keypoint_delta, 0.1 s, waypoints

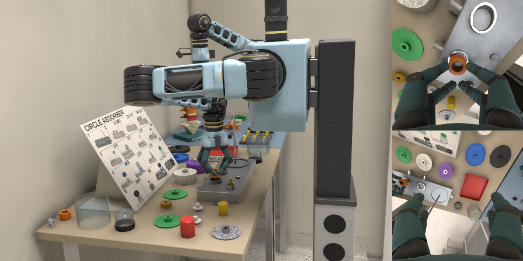R 11 184 1529, -1 100 0, -5 0 100, 112, tips 19 -66 131, 19 66 131, -19 66 131, -19 -66 131. L 40 425 1224, 0 100 0, 98 0 20, 27, tips 19 21 131, 19 -22 131, -19 -9 127, -19 9 127. Base. Camera 506, -1 23 97, 100 5 0

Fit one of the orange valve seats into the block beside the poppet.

R500500500t500500500i500500500m500500500r500500500 L502503501485500496513500502t500492498i500514496m500500500r500500500 B500500500
